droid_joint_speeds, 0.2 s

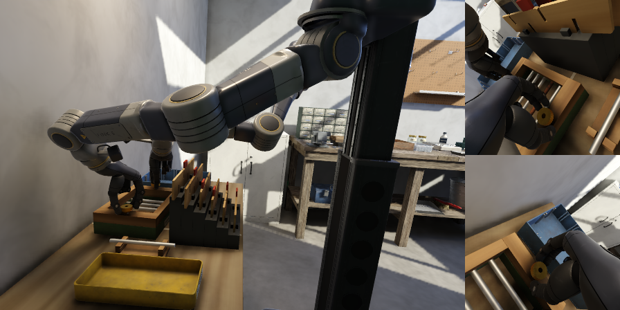R joints -61 53 60 54 -81 -83 84, 537 -24 81, 0 0 -100, 42 -91 0, 33, tips 15 23 124, 24 71 126, 6 71 126, -10 40 66, -21 39 60. L joints 28 64 -77 41 99 -88 -107, 534 177 81, 0 0 -100, 42 91 0, 33, tips 15 -23 124, 24 -70 126, 7 -71 125, -10 -40 66, -22 -39 60. Torso joints 655. Base. Camera 209 765 369, 9 -97 -21, -99 -10 7

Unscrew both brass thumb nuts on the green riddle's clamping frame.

[0.00, 0.00, 0.00, -0.01, 0.00, 0.00, 0.00, 0.66, 0.000, 0.000, 0.000, 0.000, 0.000, 0.000, 0.000, 0.000, 0.000, 0.000, 0.000, 0.000, 0.000, 0.000, 0.000, -0.01, 0.00, 0.00, -0.02, 0.00, 0.00, -0.01, 0.66, 0.000, 0.000, 0.000, 0.000, 0.000, 0.000, 0.000, 0.000, 0.000, 0.000, 0.000, 0.000, 0.000, 0.000, 0.000, 0.000, 0.000, 0.000, 0.00]
